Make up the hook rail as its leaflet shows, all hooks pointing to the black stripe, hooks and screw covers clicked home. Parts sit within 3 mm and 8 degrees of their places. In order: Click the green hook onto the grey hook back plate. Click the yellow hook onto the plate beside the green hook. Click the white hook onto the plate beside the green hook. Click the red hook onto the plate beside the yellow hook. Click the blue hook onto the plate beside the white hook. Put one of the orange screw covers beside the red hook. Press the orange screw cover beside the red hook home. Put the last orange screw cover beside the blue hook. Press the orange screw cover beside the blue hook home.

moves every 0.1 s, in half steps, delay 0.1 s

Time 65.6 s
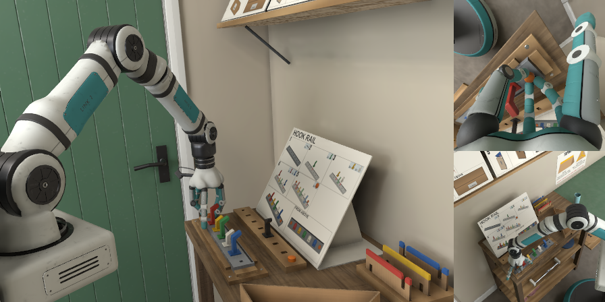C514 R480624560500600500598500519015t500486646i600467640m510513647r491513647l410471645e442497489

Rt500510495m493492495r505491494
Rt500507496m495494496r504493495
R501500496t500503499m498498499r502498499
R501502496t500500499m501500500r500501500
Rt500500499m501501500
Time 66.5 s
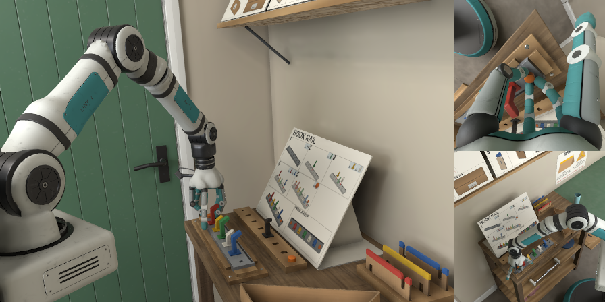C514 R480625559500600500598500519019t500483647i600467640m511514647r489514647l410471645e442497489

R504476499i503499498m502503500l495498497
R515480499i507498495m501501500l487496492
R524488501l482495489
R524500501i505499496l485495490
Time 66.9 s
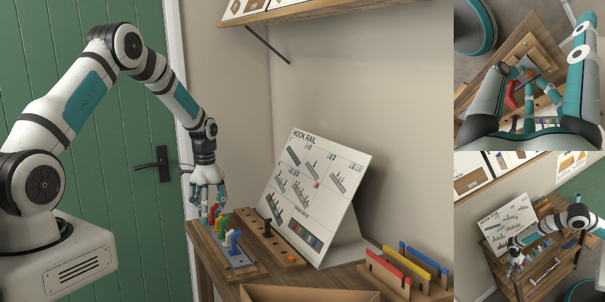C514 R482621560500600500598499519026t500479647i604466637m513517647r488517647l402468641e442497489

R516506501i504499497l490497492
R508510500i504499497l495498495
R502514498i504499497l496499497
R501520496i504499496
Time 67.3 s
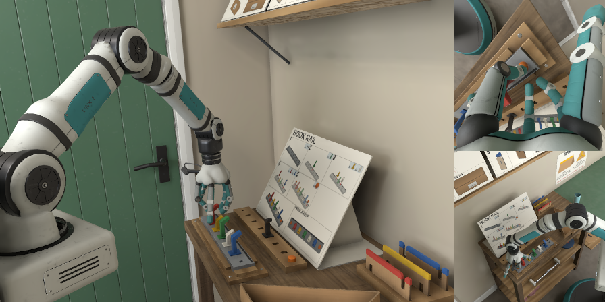C514 R485622561500600500598500519026t500480646i608465634m513517647r488517647l391465633e444499489

R501526496t500499501i504498496
R503524496t500498502
hold
Rt500496503i501500499
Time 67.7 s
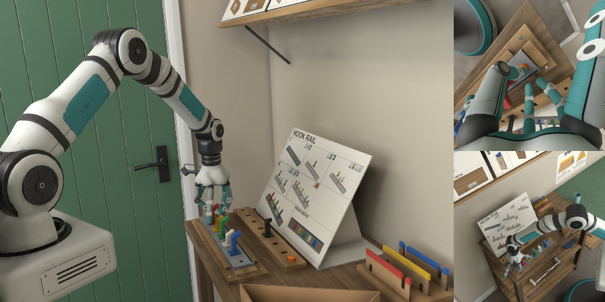C514 R484623561499600500598501519025t500481645i611464630m513517647r488517647l388464629e444500490

Ri501500499
Rt500495504
Rt500495504
R505520497t500492504m501502500r499502500
R505510497t500491504
R503498496t500491504r499502500
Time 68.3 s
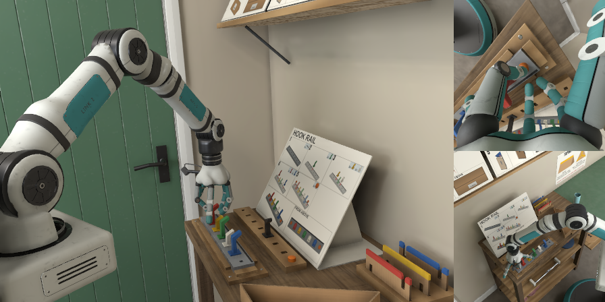C514 R484623561499600500598501519027t500480646i612463629m513518647r487518647l387464629e444499490

R501494496t500491504
R497490495
R498474491
R505456485502498498500t500501499
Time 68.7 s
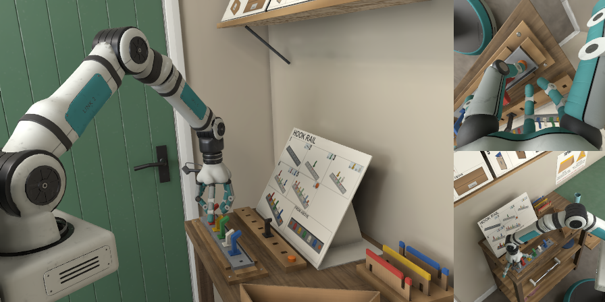C514 R485621561500600500598500519034t500471650i613463629m514519647r486519647l387464629e443497488

R521444465502494500500t500505498
R536444444500492500500t500505497
R550456424500492500500
R557470409500494500500
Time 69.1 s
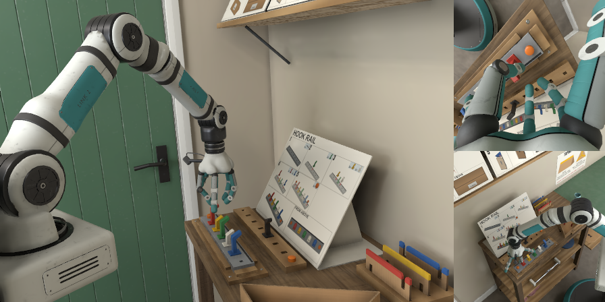C514 R490610552500600501597499523031t500476647i613463629m514519647r486519647l387464629e444489479

R562482404498494500500
R562490404498494500500
R562496404500494500500
R562500404500494500500
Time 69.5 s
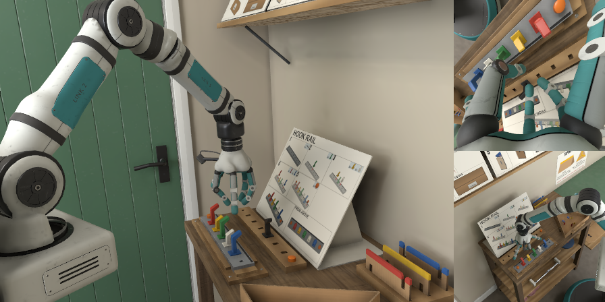C514 R504607532500600501596500528031t500476647i613463629m514519647r486519647l387464629e448484469

R560506402498496500500
R560510404498496500500
R562516406500494500500
R560524406500494500500
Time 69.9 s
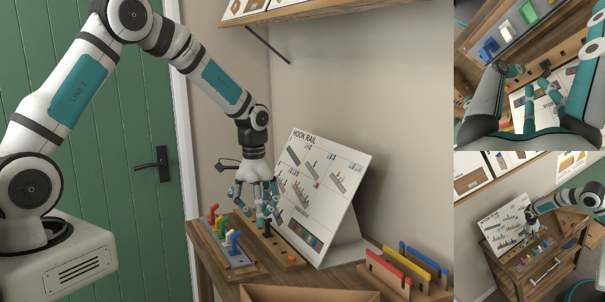C514 R518608511500600501595500532031t500476647i613463629m514519647r486519647l387464629e455483461

R556536411498494500500
R551548418498492498500
R537556438498492498500
R525558458500494500500
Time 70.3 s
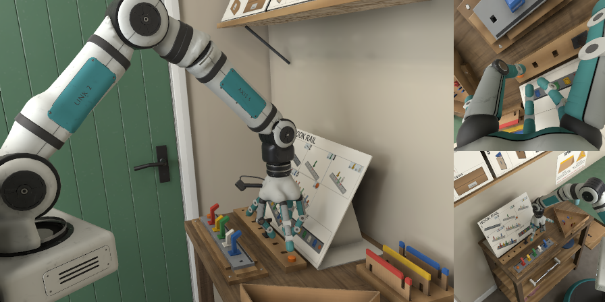C514 R530618493500600501593500537031t500476647i613463629m514519647r486519647l387464629e463488456

R512546480
R504530493
R498514500
R498506500
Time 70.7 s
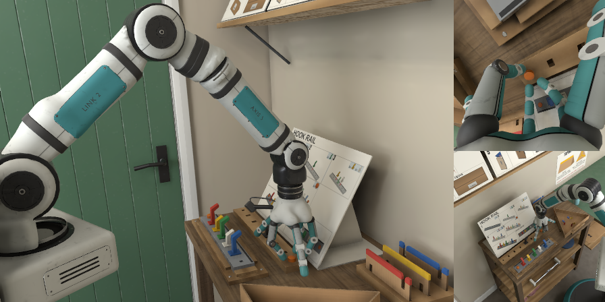C514 R532627489499600501592500539031t500476647i613463629m514519647r486519647l387464629e468492456

R498502500
hold
hold
R496500497t500501500m499498500r501498500
R496502497t500505500m497496500r503496500
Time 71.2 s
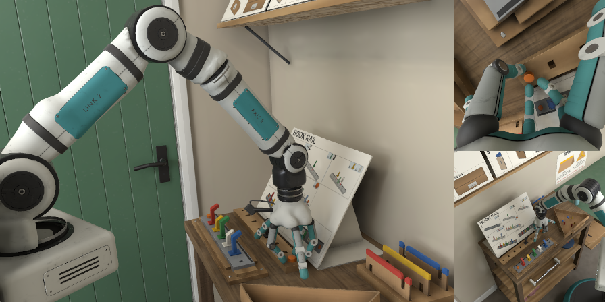C514 R532627489500600501592500539031t500476647i613463629m514519647r486519647l387464629e468492457

Rm497496500r503496500
Rt500505500m497496500r503496500
Rt500505500m497495500r503496500
Rt500505500m497496500r503496500
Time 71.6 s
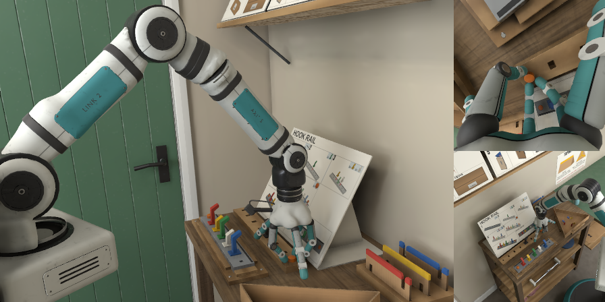C514 R532627489500600501592500539020t500482647i613463629m511515647r489515647l387464629e468492457

Rt500505500m496495500r503496500
Rt500502499m498498499r501498499
R496502497t500506496i497501503m496495496r504495496l503501503
R496498497t500510493i494502505m494492494r506492494l506502505
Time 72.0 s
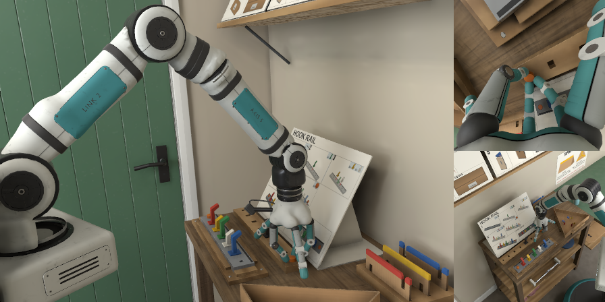C514 R532627489500600501592500539016t500484647i612463629m509513648r490513647l387464629e468492457

R495478497t500511493i494502505m494492494l506502505
R490456498i494502505l506502505
R470438498t500510495i494502505l506502505
R449428498i494502505m495492495l506502505
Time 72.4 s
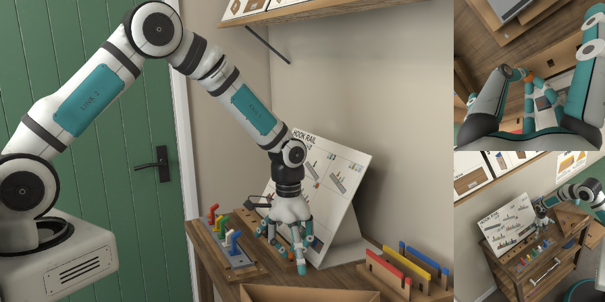C514 R531621489500600501592500539014t500485646i606466635m509512646r491512647l394466635e463487455

R423440497i494502504l506502504
R405466495i494502504l506502504
R403502497i494502504l506502504
R413530497i494502504l506502504
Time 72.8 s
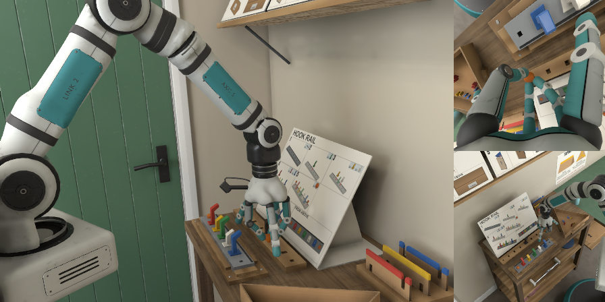C514 R513611488500600501592499539014t500485646i598468641m509512646r491512646l402468641e449476452

R437544498
R466544497500500500500
R484532497
R496514497
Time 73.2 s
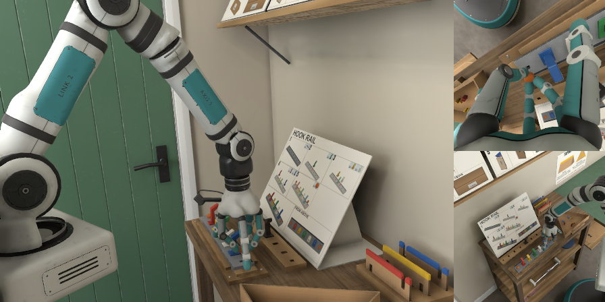C514 R502620488500600500592500539014t500485646i593470644m509512646r491512646l407470644e449477454

hold
hold
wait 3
R498500498
R498504498
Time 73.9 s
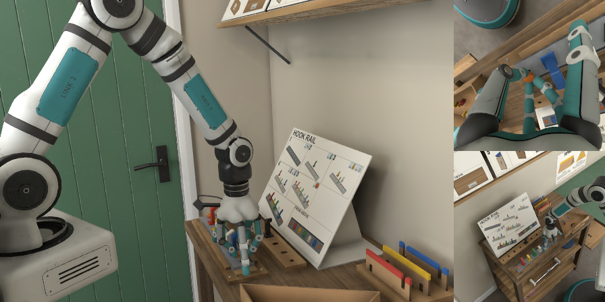C514 R501622488500600501592500539014t500485646i593470644m509512646r491512646l407470644e450477454

R498508498
R500510498
R500508498
R498506498
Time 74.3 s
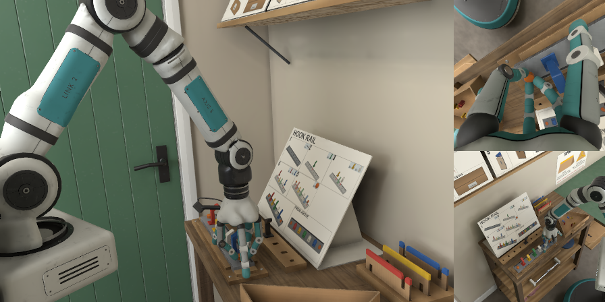C514 R501624488500600500592500539014t500485646i593470644m509512646r491512646l407470644e451478455

hold
hold
hold
R500500498t500505498m497496498r503496498
R500504498t500501500m500499500r500499500
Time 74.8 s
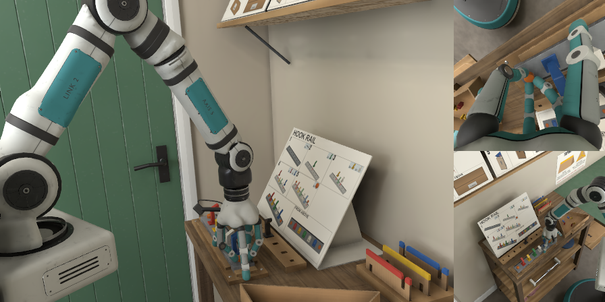C514 R501624488500600500592500539014t500484646i593470644m509512646r491512646l407470644e452479455

Rt500499500m500501500r500501500
R498500498m500501500r500501500
R498498498t500499499m501501499r499501499
R498496498r499501500
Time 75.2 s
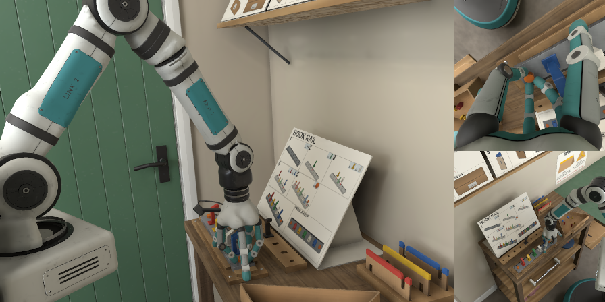C514 R501625488500600500592500539018t500483647i593470644m510514647r490514647l407470644e452479455

R500486498t500496500m503503500r497503500
R502476498m502503500r498503500
R512480502t500498500i506498497l494498497
R521488508i510497493l490497493
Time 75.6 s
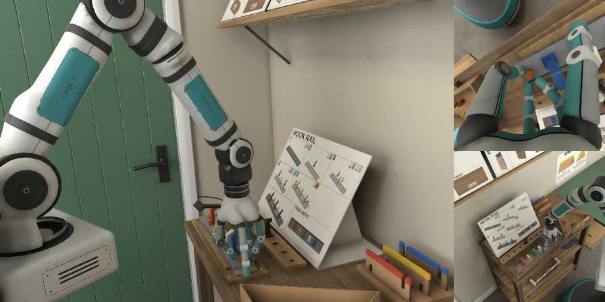C514 R502621488500600501592500539025t500479647i594469643m512516646r488516646l406469643e450478454

R521500508i513496491l487496491
R515508505i512496491l488496491
R506512499i509497492l491497492
R500514498i506498495l494498495
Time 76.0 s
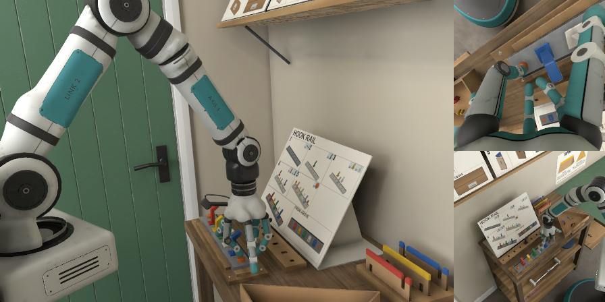C514 R506622490500600500592500539025t500480646i609465633m512516646r488517646l391465633e453480456

R500520498t500499501
R502524498t500497502i503499498l497499498
Rt500496503i503499497l497499497
Rt500495504
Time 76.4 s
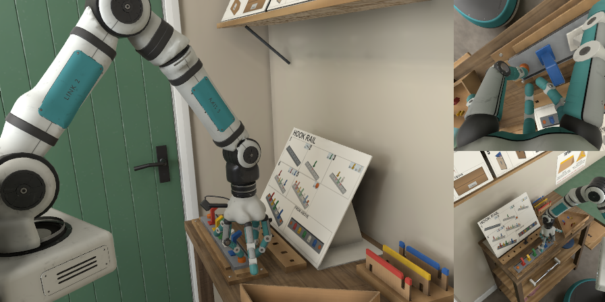C514 R505623490499600500592501539023t500482644i611464631m512516646r488517646l389464631e454480456

Rt500494504
Rt500493505
R504522499
Rt500492505
R502520498t500489505m502503500r498502500
R502508498t500484505m504505500r496505500
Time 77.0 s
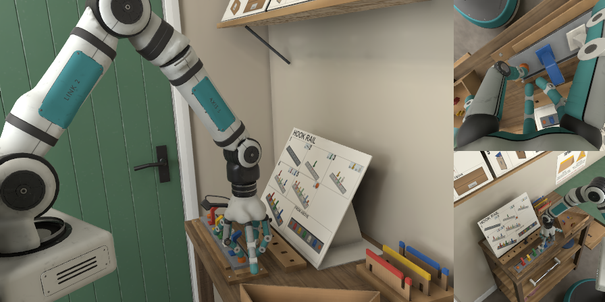C514 R506623490499600500592501539024t500482645i612464629m512517646r488517646l388464629e454480456

R502498498t500482505m504506500r496506500
R498494498t500482505
R495488495t500486503
R496466497t500501499
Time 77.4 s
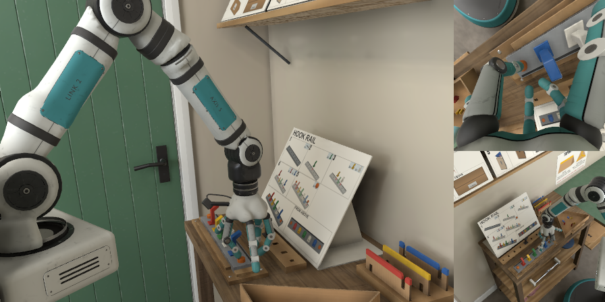C514 R506622490499600500592501539045t500464650i612464629m516522646r484522646l388464629e452479455

R498444498t500508497
R498426498503500496500t500509497
R500416498506500491500
R502416500515500478500
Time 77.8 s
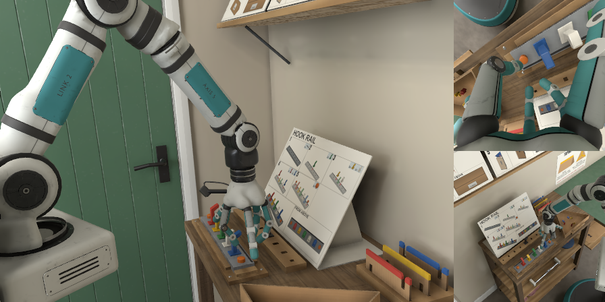C514 R506609490502600502592497539041t500470647i612464629m516523646r483523646l388464629e443472449

R504422501521500467500t500501500
R502430500524500462500
R502440500524500464500
R502462500517500477500
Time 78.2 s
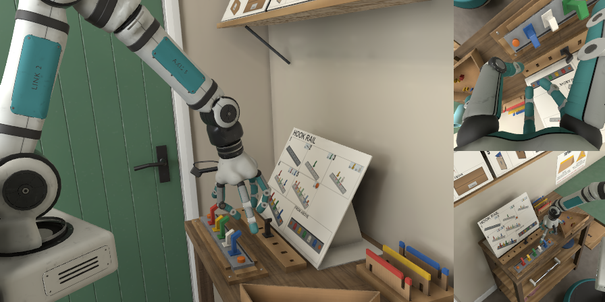C514 R507592491526595517588469536040t500472647i612464629m516523646r483523646l388464629e425464438

R502482498509500487500
R504494499
hold
R500498498
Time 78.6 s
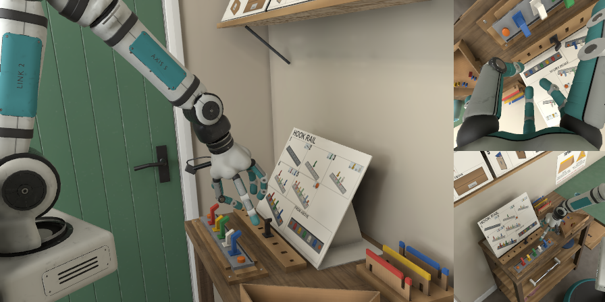C514 R508589491534591523585460534040t500472647i612464629m516523646r483523646l388464629e422464436

hold
hold
hold
hold
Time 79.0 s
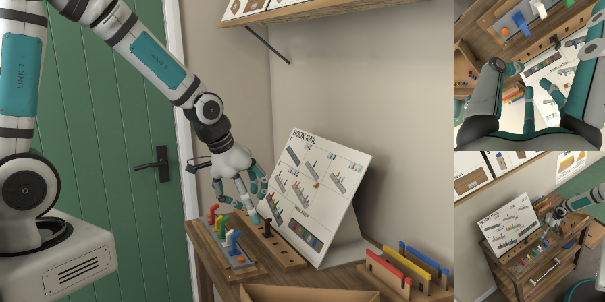C514 R508588491534591523585460534040t500472647i612464629m516523646r483523646l388464629e422463436

hold
hold
hold
hold
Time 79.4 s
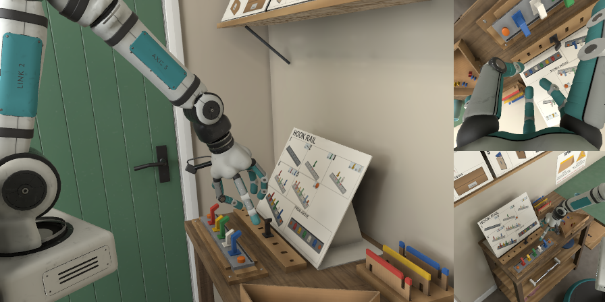C514 R508588491534591523585460534040t500472647i612464629m516523646r483523646l388464629e422464436

done
